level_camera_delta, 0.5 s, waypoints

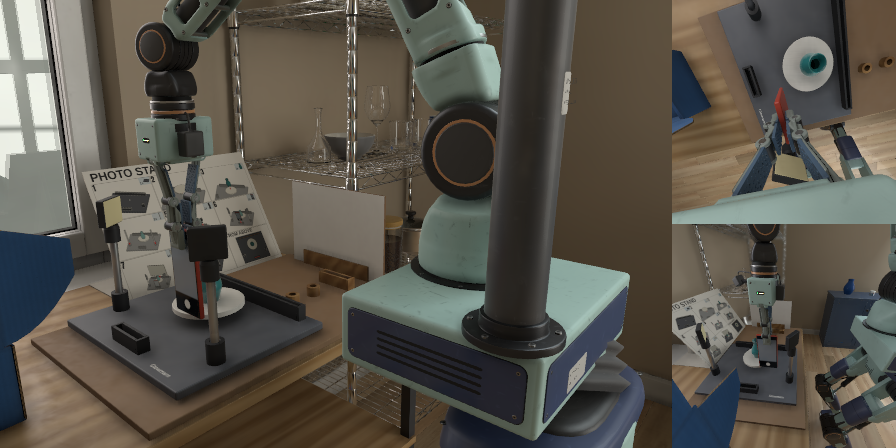R -241 234 808, 0 100 0, 67 0 75, 8. Base. Camera 1189, 0 26 97, 100 1 0

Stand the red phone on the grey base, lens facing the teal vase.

R403510491500500501492
